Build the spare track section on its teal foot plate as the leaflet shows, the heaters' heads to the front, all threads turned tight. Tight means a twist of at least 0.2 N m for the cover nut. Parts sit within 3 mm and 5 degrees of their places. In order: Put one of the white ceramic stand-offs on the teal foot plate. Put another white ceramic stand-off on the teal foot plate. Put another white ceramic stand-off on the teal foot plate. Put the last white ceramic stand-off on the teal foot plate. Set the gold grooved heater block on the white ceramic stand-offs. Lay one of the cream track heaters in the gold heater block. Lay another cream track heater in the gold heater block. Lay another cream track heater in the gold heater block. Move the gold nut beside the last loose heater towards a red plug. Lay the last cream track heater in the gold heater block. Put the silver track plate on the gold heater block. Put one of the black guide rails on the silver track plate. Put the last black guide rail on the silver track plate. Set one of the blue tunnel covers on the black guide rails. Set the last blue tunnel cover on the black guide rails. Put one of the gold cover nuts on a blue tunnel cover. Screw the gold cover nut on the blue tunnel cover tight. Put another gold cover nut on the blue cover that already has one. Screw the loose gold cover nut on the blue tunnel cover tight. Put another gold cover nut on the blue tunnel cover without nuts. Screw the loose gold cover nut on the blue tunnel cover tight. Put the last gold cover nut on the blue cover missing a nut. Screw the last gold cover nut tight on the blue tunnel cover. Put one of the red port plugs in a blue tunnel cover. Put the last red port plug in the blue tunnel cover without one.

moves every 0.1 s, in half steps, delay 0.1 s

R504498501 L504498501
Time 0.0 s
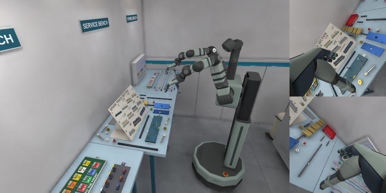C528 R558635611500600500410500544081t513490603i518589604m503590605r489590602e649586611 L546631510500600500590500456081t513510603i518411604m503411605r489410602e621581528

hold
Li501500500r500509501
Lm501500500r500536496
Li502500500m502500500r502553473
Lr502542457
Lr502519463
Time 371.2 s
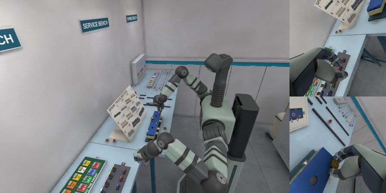C528 R522687527500600500527500596021t511521604i521555605m505554605r491536547e560595508 L486670388499600500575501434024t513479604i519443605m505443605r492466555e554638336

R500500500500390500500t501495500i500506500m500507500r500499502
R500500500498390499500t501496500m501507500r500498505
R502500501498390499500t501499500i499502500r500498505
R504500501499392502500m500501500r500499505e563494607
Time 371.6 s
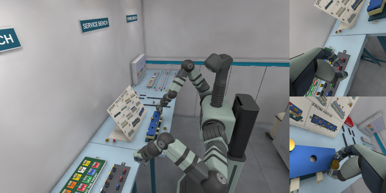C528 R522688526501600499447501585031t512517604i521561605m505561605r491534550e572586515 L486670388499600500575501434024t513479604i519443605m505443605r492466555e554638336

R504498501499400502500i499500500r500500504
R501498503499408502500m500499500
R501500503500410500500
R501500503502408501500
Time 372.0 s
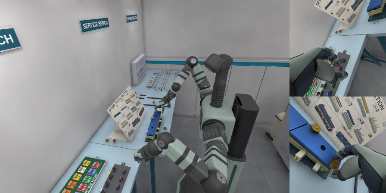C528 R522688526501600499402501519030t512518604i520561605m505561605r491534555e590590547 L486670389499600500575501434024t513479604i519443605m505443605r492466555e554638336

R502498501502406501500
R502500501500398500500
R502500501500392500500
R501500503500390500500
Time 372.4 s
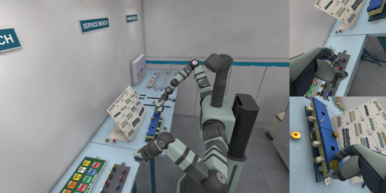C528 R522688526501600499416500446030t512518604i520561605m505561605r491534555e597602561 L487669389499600500575501434024t513479604i519443605m505443605r492466555e554638336

R502498501499388502500
R503498499499388502500
R503500499500390500500
R504500500500390500500
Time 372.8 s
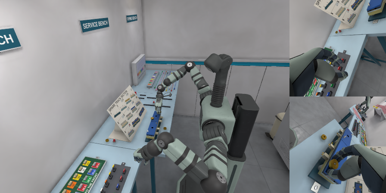C528 R522687526500600499474499403030t512518604i520561605m505561605r491534555e589603560 L486670389499600500575501434024t513479604i519443605m505443605r492466555e554638336

R504500500500394500500t500502500i500498500m500498500
R504500500500410500500t500505500i500495500m500495500
R504498500500432500500
R504498500500464500500t500504500i500495500m500495500
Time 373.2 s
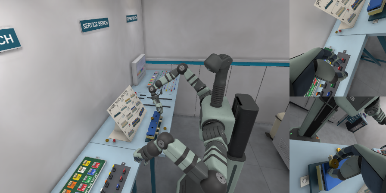C528 R522687526500600499545500411024t513521604i520558605m505558605r491534555e571602547 L486670388499600500575501434024t513479604i519443605m505443605r492466555e554638336

Rt500501500i500495500m500495500
Rt500499500i500495500m500495500
R504500501500500500500i500500499m500495500
Rt501507499i500497499m500498499
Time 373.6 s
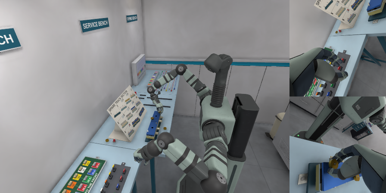C528 R522687526500600499554500416020t512520605i520554606m505552606r491534555e567602543 L487670388499600500575501434024t513479604i519443605m505443605r492466555e554638335

R501500503500506500500t502516496i499493498m500496497r500500498
R501500503500532500500t502517495i499492498m499495497
R503500503500560500500r500500498
R504500501500584500500i499491498m500494498r500500498e568510570
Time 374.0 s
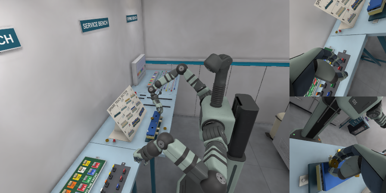C528 R522687526500600500539500408017t512523604i520554605m505552605r491534554e569602545 L486670388499600500575501434024t513479604i519443605m505443605r492466555e554638336

R504500501500602500500t502515496r500500498
R504498501500608500500t503518495i498490497m500493497r500500498
R504500501500610500500t504520493i498489496m499491496r500500498
R504500500500610500500t506521493r500500498
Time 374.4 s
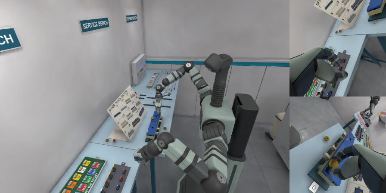C528 R522688526500600499465500406017t510523604i520553606m505552605r491534551e586604559 L486670389499600500575501434024t513479604i519443605m505443605r492466555e554638335

R504500500500610500500i498489496r500500498
R503500499500610500500m500491496r500501498
R503500497500608500500r500501498
R503500497502602501500e468464460
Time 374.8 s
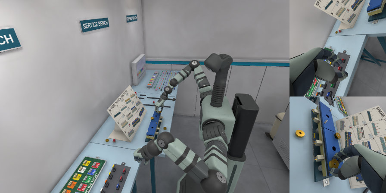C528 R522688526500600498407500463016t510523604i521553605m505552605r491535549e598602562 L487669389499600500575501434024t513479604i519443605m505443605r492466555e554638336

R503500497503596499500e446478461
R503500497500590500500t507521492r500501499e427476443
R501500496500588500500
R501500496501592498500
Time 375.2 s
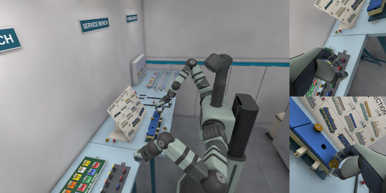C528 R522688527500600499409501541016t511523604i521553605m505552605r491536547e584593547 L486669389499600500575501434024t513479604i519443605m505443605r492466555e554638336

R501500496501600498500e415474374
R500500496500606500500
R499500497500610500500
R499500497501612498500
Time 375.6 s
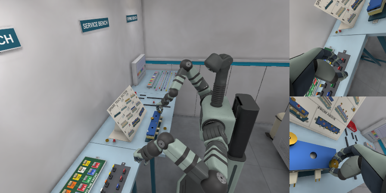C528 R522688527500600499455501589016t511523604i520553605m505552605r491536547e572589528 L486670388499600500575501434024t513479604i519443605m505443605r492466555e554638336

R499500497501612498500e445530426
R499500497501606498500t507521493e454532434
R499500497500588500500e463530445
R498500499500566500500t505514496i498492498m500494498
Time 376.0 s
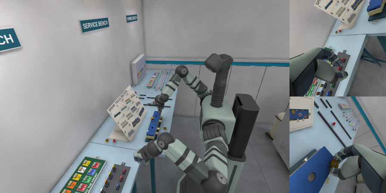C528 R522688527500600500533500594016t511523604i520553605m505552605r491536547e561595513 L486670388499600500575501434024t513479604i519443605m505443605r492466555e554638336

R498500499500536500500t501503499i500498499m500499499
R498500499500504500500t500499500i501500500m500500499
R498500499498468499500i500501500m500500499
R498500499498436499500t501500500m500501500
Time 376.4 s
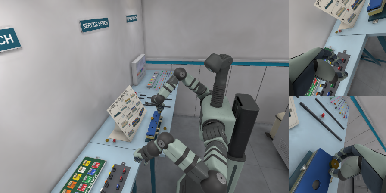C528 R522687527500600501549499587020t511522604i521554605m505553605r491536547e557598509 L486670388499600500575501434024t513479604i519443605m505443605r492466555e554638336

R500500500498410499500t501499500i500501500
R501500498498396499500t500497500i500504500m500503500
R501500498500390500500t501495500i500506500m500506500r500499503
R501500498500390500500t501497500i499506500m500507500r500498505
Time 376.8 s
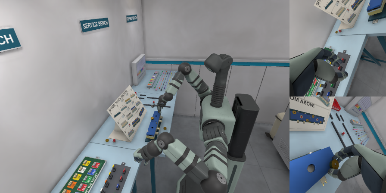C528 R522688526501600500472500596027t511519604i521558605m505558605r491536548e569588514 L486670388499600500575501434024t513479604i519443605m505443605r492466555e554638336

R502500501497392501500t501499500m500504500r500498506
R501500503497394501500m500501500r500499505
R501500503499400502500
R503500503502406501500r500500502
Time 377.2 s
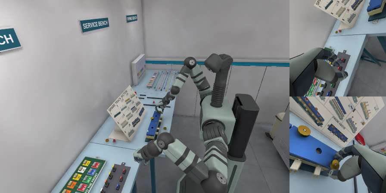C528 R522688526500600499416501555031t512518604i520562605m505561605r491534554e579585529 L486670388499600500575501434024t513479604i519443605m505443605r492466555e554638336

R504500501502408501500i500499500
R502500501500408500500
R501500503500406500500
R501500503500398500500
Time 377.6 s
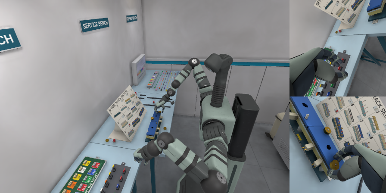C528 R522688526500600499401500489031t512518604i520561605m505561605r491534555e594595554 L486670388499600500575501434024t513479604i519443605m505443605r492466555e554638336

R502500501500392500500
R502500501502390501500
R502500501501398503500
R503500499500416500500
